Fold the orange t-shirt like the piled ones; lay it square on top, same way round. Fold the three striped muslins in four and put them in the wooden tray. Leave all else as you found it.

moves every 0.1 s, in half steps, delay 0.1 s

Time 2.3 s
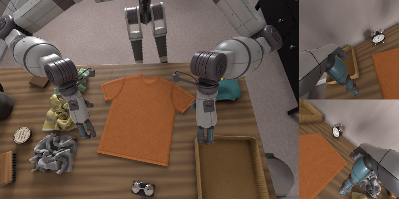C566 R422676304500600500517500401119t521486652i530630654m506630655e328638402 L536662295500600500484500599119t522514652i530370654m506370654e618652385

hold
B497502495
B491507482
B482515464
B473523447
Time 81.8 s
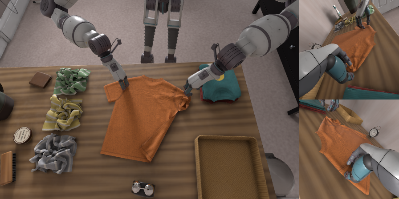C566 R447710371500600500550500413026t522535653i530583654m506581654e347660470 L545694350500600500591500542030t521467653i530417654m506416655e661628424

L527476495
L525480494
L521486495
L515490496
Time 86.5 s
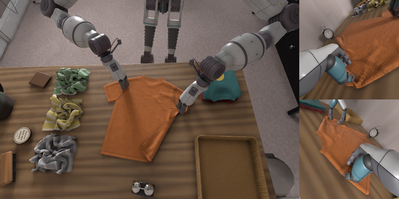C566 R447710371500600500550500413026t522535653i530583654m506581654e347660470 L534709335500600499565501576040t521472653i530412654m506412655e649650416

L522500480
L524498481
L524494481
L520488483500502500500
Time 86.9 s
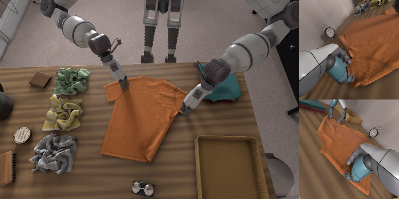C566 R447710371500600500550500413026t522535653i530583654m506581654e347660470 L539709331500600499565501576040t521472653i530412654m506412655e651648416

L517482486500504500500
L515478487500506500500
L514474491500510500500
L511472494500512500500
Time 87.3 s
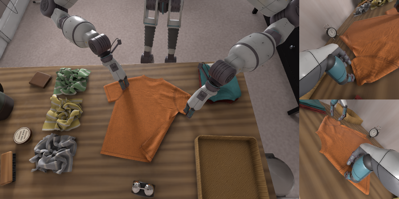C566 R447710371500600500550500413026t522535653i530583654m506581654e347660470 L543706328500600499567501574040t521472653i530412654m506412655e652644416

L507472501500516500500
L504472507501520501500
L504472510501524501500
L506472511500524500500
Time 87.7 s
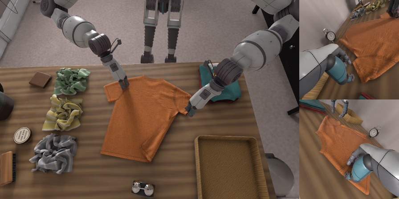C566 R447710371500600500550500413026t522535653i530583654m506581654e347660470 L544701328500600499573501568040t521472653i530412654m506412655e654640416

L504474510500522500500
L503476508500520500500
L503482506503516500500
L501488504503512500500
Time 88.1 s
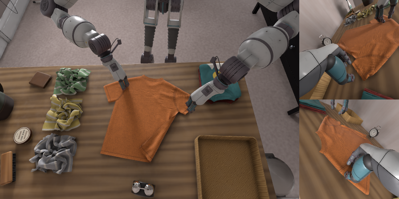C566 R447710371500600500550500413026t522535653i530583654m506581654e347660470 L545695330500600499584501554040t521472653i530412654m506412655e655636416

L500494503
L500498500500502500500
hold
hold
L500500500
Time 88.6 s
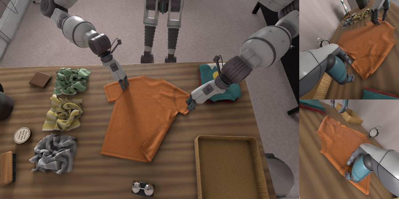C566 R447710371500600500550500413026t522535653i530583654m506581654e347660470 L545693331500600499587501550040t521472653i530412654m506412655e655635415

L500500503500502500500t500496500i500503500m500504500
L500502506500508500500t500494500i500504500m500505500
L500504508500514500500i500504500m500505500
L499506510500520500500t500499500i499500500m500501500e499496496
L499508513501524499500t501494499i500504499m500502499e498496493
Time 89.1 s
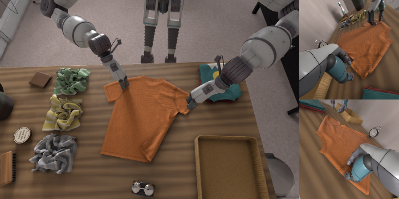C566 R447710371500600500550500413026t522535653i530583654m506581654e347660470 L545694332500600499590501544030t521467653i530416654m506417655e656635416

L497508517501528499500t500500501i500501500m500501500
L497510520503532500500t500499500m500501500
L499508518501532501500t500493498i500504499m500503499
L500508517501532501500t500501500i500501500m500499500
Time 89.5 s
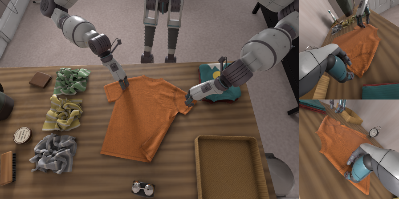C566 R447710371500600500550500413026t522535653i530583654m506581654e347660470 L545695335500600500597500525027t522465653i530417654m506418654e655635414

L497510520500532500500
L496510518501532499500m500498501
L496514518501532499500
L500520514501526499500
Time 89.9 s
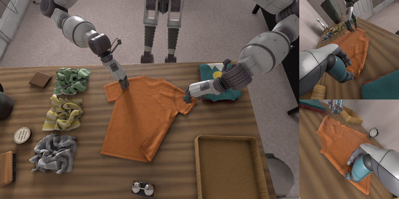C566 R447710371500600500550500413026t522535653i530583654m506581654e347660470 L545697339500600500600500503028t521466653i530418654m506417655e653638413

L500534511501518499500
L499540507503510500500
L500542503
L500534500500502500500
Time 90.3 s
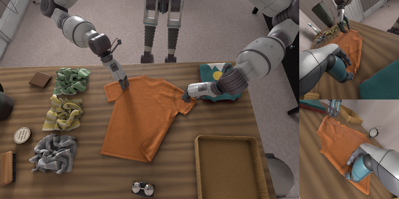C566 R447710371500600500550500413026t522535653i530583654m506581654e347660470 L545704341500600501600500491028t521466653i530418654m506417655e651641412

L500528500
L500516500
hold
L500502500
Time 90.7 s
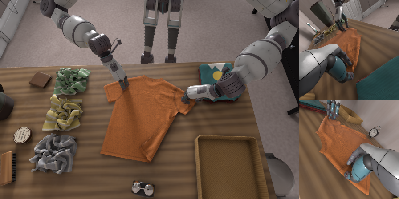C566 R447710371500600500550500413026t522535653i530583654m506581654e347660470 L545709341500600500600500491028t521466653i530418654m506417655e650643412

L500500500
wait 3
L500504500
L500506500
L500506500
L500506500
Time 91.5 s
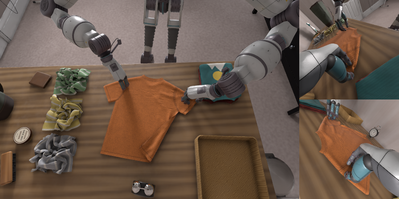C566 R447710371500600500550500413026t522535653i530583654m506581654e347660470 L545709341500600500600500491028t521466653i530418654m506417655e650644412

L500506500
L500506500
L500506500
L500506500
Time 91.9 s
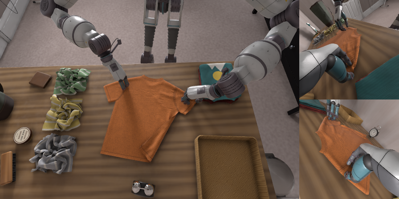C566 R447710371500600500550500413026t522535653i530583654m506581654e347660470 L545710341500600500600500491028t521466653i530418654m506418654e650644412

Li500499501
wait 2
L500506500t500496500i500502500m500503500
L497506500t500494500i500505500m500505500
L494506500
L494506500t500495500i500505500m500505500
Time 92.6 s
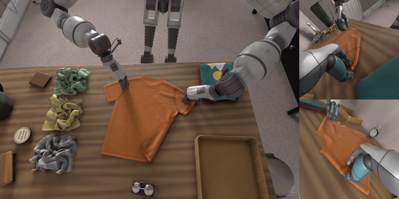C566 R447710371500600500550500413026t522535653i530583654m506581654e347660470 L544710341500600500600500491022t521463653i530421655m506421654e650644412

L496506501t500495500i500505500m500504500
L497506500t500495500i500505500m500504500
L497506500t500495500i500505500m500504500
L497506500t500495500i500505500m500504500
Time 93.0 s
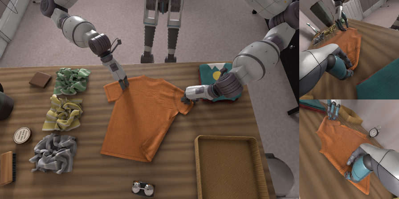C566 R447710371500600500550500413026t522535653i530583654m506581654e347660470 L543710341500600500600500491009t522456654i530428655m506427654e649645411

L497506500t500495500i500505500m500504500
Lt500495500i500506500m500504500
Lt500494500i500506500m500504501
Lt500493499i500501499m500505500
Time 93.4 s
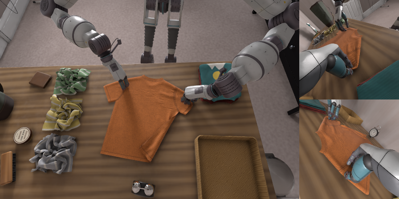C566 R447710371500600500550500413026t522535653i530583654m506581654e347660470 L542710341500600500600500491001t522453654i530432655m506431654e649645411

L503506500t500496499m500505500
Lm500506500
Lt501491497i500507498m500502499
Lt502477492i499516495m500505497
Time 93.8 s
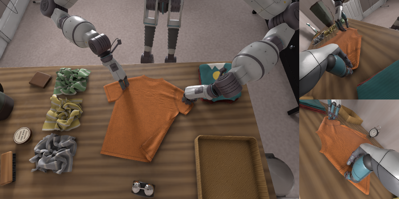C566 R447710371500600500550500413026t522535653i530583654m506581654e347660470 L542710341500600500600500491000t521451654i530432655m506436655e649645411

Lt504464484i499524490m501509494
Lt505460480i499527487m501511493
hold
Lt506460481
R500498500 L500500500
R500494500 L499490504499500496500
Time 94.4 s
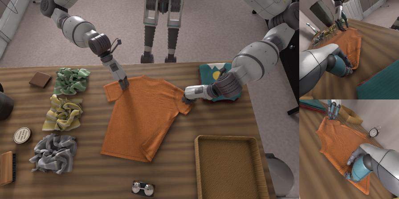C566 R447710371500600500550500413026t522535653i530583654m506581654e347660470 L542710341500600500600500491000t521450654i529433655m506436654e649645411

R499488499 L496476507498500493500
R499484499 L496462510498502493500
R500480500500498500500t499495500i500502500m500504500 L490454510500502492500
R500478500i500503500m500505500 L486450509500502492500
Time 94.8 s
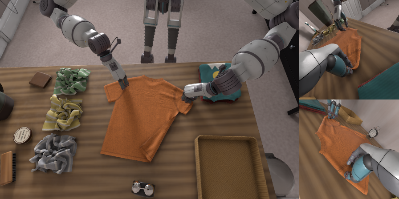C566 R446708371500600500550500413026t522535653i530583654m506581654e347659470 L542706342503600499599497490000t521450654i529433655m506436654e649644410

R499480499501498501500 L483460506500500492500
hold
hold
hold
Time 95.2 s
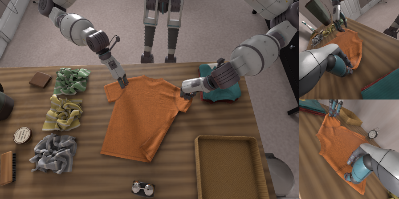C566 R446704371499600500551501414035t521531653i530586654m506586654e346658468 L539698344508600499599491490000t521450654i529433655m506436654e648642407

Rt500499501 L500498500
hold
hold
R500500500
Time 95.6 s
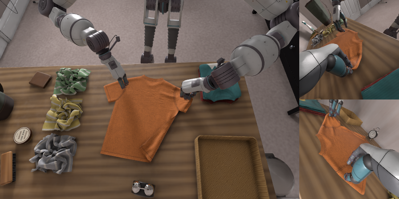C566 R446704371500600501551501414036t521530653i530586654m506586654e346658468 L539698344508600499599492490000t521450654i529433655m506436654e648642407

hold
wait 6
R500496500t500504500i500499501m500497500 L496494501499500499500
R500492500i500497501m500496500 L489484503500500497500
R499486499i500496500m500497500 L482472505500500494500
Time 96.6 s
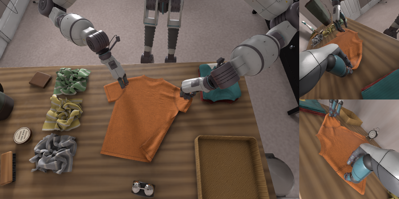C566 R446704371500600501551501414033t521532653i530586655m506584654e346658468 L539697344509600499599491490000t521450654i529433655m506436654e648642407

R497482500500498500500t501506499i500496499 L476466502500502494500
R497478500t500501500i500498500 L472460503498502493500
R497478500499498499500t500499500 L468456505498502493500
R496478499499496499500 L462456508500502492500
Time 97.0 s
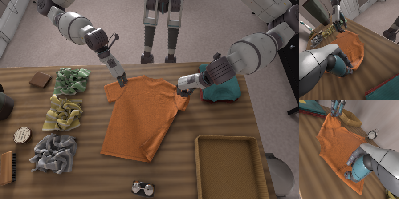C566 R446700371500600500552501414026t521536653i530582655m506582654e346656468 L534690344513599498599487489000t521450654i529433655m506436654e645643403

R491480497500494500500 L458460509500502492500
R486484497500490500500 L452464509500502492500
R480492497500488500500 L452468509498500490500
R477494498500486500500 L449472506498500490500
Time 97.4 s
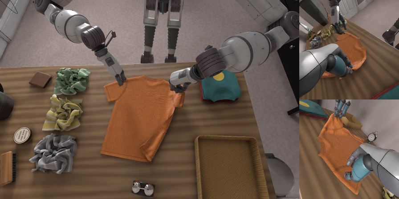C566 R445697371500600500555500417028t521534653i530582655m506582654e344653468 L527683346518598498598482488000t521450654i529433655m506436654e638644395

R475496498501486499500 L446476509500502492500
R476494496501486499500 L445480511500502492500
R476496496500486500500 L445484511500502492500e447502451
R477496498500486500500 L444486509498500490500
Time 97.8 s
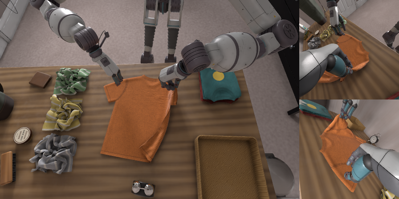C566 R439695370500600500564500423028t521534653i530582655m506582654e341648470 L516678348525597497596475487000t521450654i529433655m506436654e628646386

R477496498500486500500 L444490509498500490500
R476494496500486500500 L441494509498502493500
R476494496501486499500 L441500509498502493500
R477494498501486499500 L442504511500502492500
